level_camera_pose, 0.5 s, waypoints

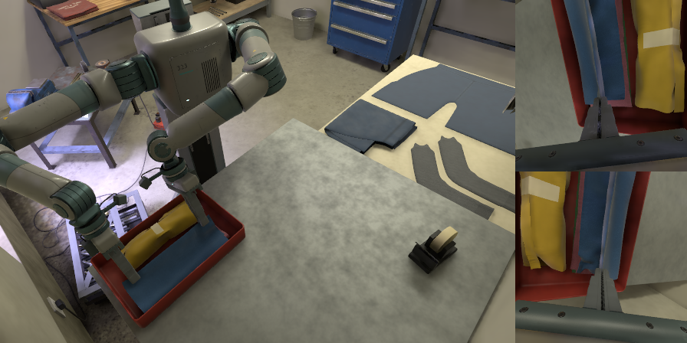R -368 801 383, 29 92 -28, 66 -40 -64, 2. L -204 801 554, 29 92 -28, -66 40 64, 3. Base. Camera 887, -4 73 68, 100 5 0
R408700346529592472566460436002 L449700389529592472434540564003 B500500500

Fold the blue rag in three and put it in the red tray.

R405706348532590470564456437003 L446706391531590470435543563003
